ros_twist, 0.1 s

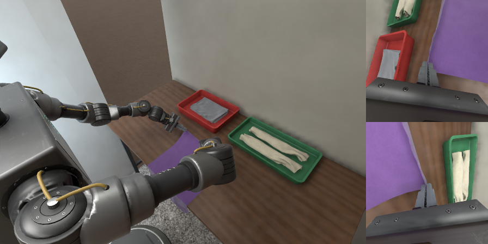R 686 -157 899, 61 0 -80, 80 0 61, 2. L 688 157 898, 54 -50 -68, -79 0 -62, 2. Base. Camera 166 -509 1755, 45 57 -68, 73 -68 -9

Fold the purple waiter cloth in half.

right_twist: {linear: {x: 0.060, y: -0.002, z: 0.021}, angular: {x: -0.01, y: -0.12, z: 0.00}}
right_gripper: {position: 0.000}
left_twist: {linear: {x: 0.053, y: -0.006, z: 0.024}, angular: {x: 0.00, y: 0.00, z: 0.00}}
left_gripper: {position: 0.000}
cmd_vel: {linear: {x: 0.000, y: 0.000}, angular: {z: 0.00}}
